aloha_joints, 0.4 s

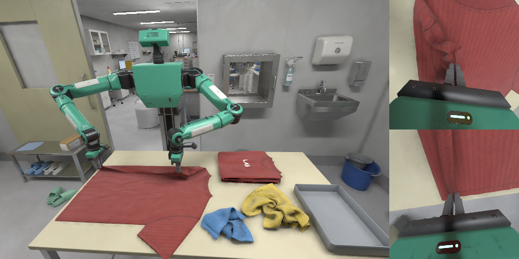R joints 81 58 -116 108 -107 59 -34, 488 -326 41, 0 0 -100, 100 0 0, 5. L joints 59 38 -78 98 65 -85 -32, 566 179 78, 0 0 -100, 100 -1 0, 3. Torso joints 730. Base. Camera 1339 343 679, -90 -8 -42, -7 100 -4
[1.034, 0.667, -1.370, 1.708, 1.134, -1.488, -0.567, 0.03, 1.406, 1.007, -2.031, 1.886, -1.873, 1.037, -0.590, 0.05, 0.730, 0.000, 0.000, 0.000]

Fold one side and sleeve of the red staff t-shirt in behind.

[1.022, 0.608, -1.375, 1.555, 1.119, -1.435, -0.649, 0.00, 1.391, 0.983, -2.026, 1.843, -1.865, 1.023, -0.608, 0.06, 0.730, 0.000, 0.000, 0.000]
